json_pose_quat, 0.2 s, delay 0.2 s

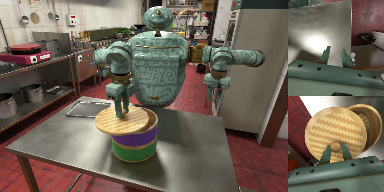R 642 -98 229, 1 0 -100, -93 38 -1, 32. L 386 300 187, -1 -1 -100, 49 87 -1, 36. Base. Camera 1191 43 554, -90 -10 -42, -12 99 1
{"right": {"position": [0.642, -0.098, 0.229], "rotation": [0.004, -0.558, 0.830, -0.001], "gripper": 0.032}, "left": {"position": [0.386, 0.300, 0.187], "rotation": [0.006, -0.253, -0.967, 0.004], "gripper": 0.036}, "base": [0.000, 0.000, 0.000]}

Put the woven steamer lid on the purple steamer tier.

{"right": {"position": [0.583, -0.075, 0.226], "rotation": [0.001, -0.558, 0.830, 0.005], "gripper": 0.000}}
